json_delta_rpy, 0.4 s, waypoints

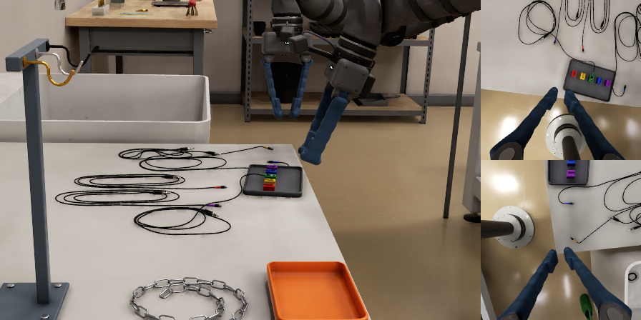R 617 -147 895, 0 14 -99, 100 -1 -1, 15. L 632 179 904, 34 -3 -94, -8 -100 1, 15. Camera 876 1293 1231, -11 -95 -29, -99 11 2

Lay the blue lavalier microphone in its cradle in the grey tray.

{"right": {"position": {"x": 15.8, "y": 69.6, "z": -19.3}, "rotation": {"roll": 2.7, "pitch": -0.5, "yaw": 30.3}}, "left": {"position": {"x": 0.1, "y": -0.1, "z": 0.0}, "rotation": {"roll": 0.1, "pitch": 0.0, "yaw": 0.0}}}
